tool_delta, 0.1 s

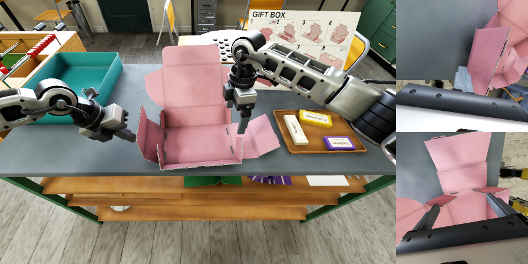R 117 401 379, 1 100 -7, 15 -7 -99, 110. L -197 419 310, 42 89 17, 90 -43 5, 0. Base. Head 0 52. Camera 1346, 0 78 62, 100 0 0

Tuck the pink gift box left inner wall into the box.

R500507504500500500501 L500500500 B500500500
